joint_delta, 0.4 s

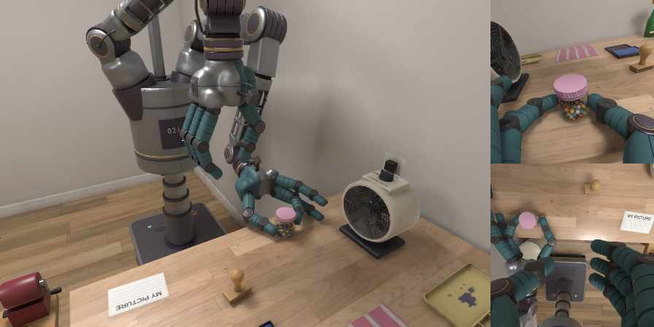R joints -46 71 -70 74 46 70 71, 804 -54 263, 0 0 -100, 5 -100 0, 68, tips 0 -50 232, 37 47 235, 0 47 235, -37 47 234. L joints 2 77 -5 108 -3 -81 65, 851 103 35, 97 -6 -24, -10 -98 -15, 52, tips 0 43 231, 37 -124 232, 0 -38 234, -37 -124 232. Torso joints 264. Camera 1380 -328 567, -78 44 -45, 49 87 0

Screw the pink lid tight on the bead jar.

R500500500500500500500499t500501500i500500500m500500500r500500500 L500500500500500500500505t500504500i500499500m500497500r500500500
